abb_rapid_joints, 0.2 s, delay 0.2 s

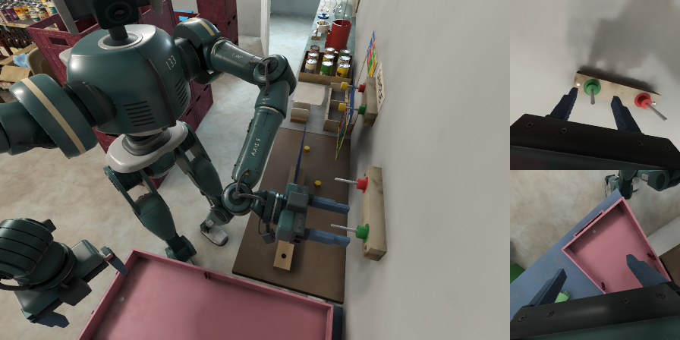R joints -17 111 13 121 105 -76 34, 355 -368 182, 0 0 -100, 0 100 0, 110. L joints 99 -5 -118 71 25 -95 117, 653 23 264, 89 45 -6, -45 89 -5, 62. Torso joints 379. Base. Camera 684 -270 706, -43 49 -76, 76 65 0
T_ROB_R: MoveAbsJ [-17.4,111.2,13.4,120.6,105.2,-75.6,34.3], vmax, fine, tool0;
T_ROB_R: g_MoveTo 110.0;
T_ROB_L: MoveAbsJ [98.6,-5.1,-117.8,71.1,24.7,-94.9,116.7], vmax, fine, tool0;
T_ROB_L: g_MoveTo 61.6;
Set_torso [379.3];
Set_base [0.0,0.0,0.0];

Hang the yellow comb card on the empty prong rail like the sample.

T_ROB_R: MoveAbsJ [-17.5,111.2,13.3,120.6,105.1,-75.5,34.3], vmax, fine, tool0;
T_ROB_L: MoveAbsJ [99.9,-3.1,-108.7,72.6,33.7,-99.5,120.5], vmax, fine, tool0;
Set_base [0.1,0.0,0.0];
